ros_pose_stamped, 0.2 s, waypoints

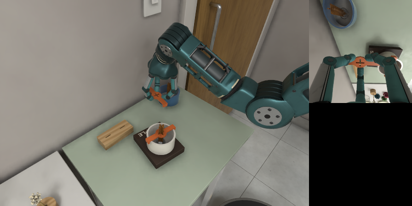R 583 -59 132, 12 4 -99, -56 83 -3, 31, tips 0 -23 151, 19 11 151, -23 13 152. Camera 350 416 558, 34 -67 -66, -89 -46 1
pose: {position: {x: 0.5830, y: -0.0594, z: 0.1320}, orientation: {x: -0.291, y: 0.954, z: 0.002, w: 0.065}}
gripper: {position: 0.0312}
thumb: {thumb_x: 0.0000, thumb_y: -0.0232, thumb_z: 0.1509}
index: {index_x: 0.0189, index_y: 0.0109, index_z: 0.1507}
middle: {middle_x: -0.0231, middle_y: 0.0133, middle_z: 0.1523}

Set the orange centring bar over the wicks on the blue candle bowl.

pose: {position: {x: 0.5894, y: -0.1576, z: 0.1220}, orientation: {x: -0.266, y: 0.960, z: -0.004, w: 0.082}}
gripper: {position: 0.0158}
thumb: {thumb_x: 0.0000, thumb_y: -0.0179, thumb_z: 0.1487}
index: {index_x: 0.0123, index_y: 0.0086, index_z: 0.1483}
middle: {middle_x: -0.0108, middle_y: 0.0052, middle_z: 0.1463}
